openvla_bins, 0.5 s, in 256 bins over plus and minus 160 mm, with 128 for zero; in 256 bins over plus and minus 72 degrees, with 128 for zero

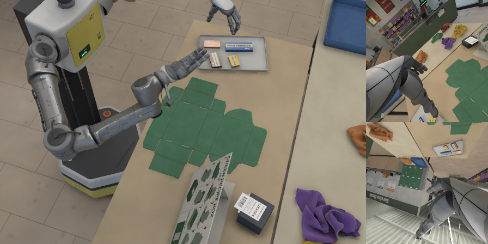R 62 -231 1451, 74 -60 -31, 28 -16 95, 104, tips 9 -10 133, 25 112 135, 6 113 135, -11 113 131. L 158 -400 1736, -1 55 83, -87 -41 26, 104, tips 9 10 133, 25 -112 135, 7 -113 135, -11 -113 131. Base. Camera 1713, 1 -55 -83

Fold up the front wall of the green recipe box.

117 210 108 237 93 180 255 128 128 128 128 128 128 128 128 128 128 128 128 128 128 128 128 128 128 255 128 128 128 128 128 128 128 128 128 128 128 128 128 128 128
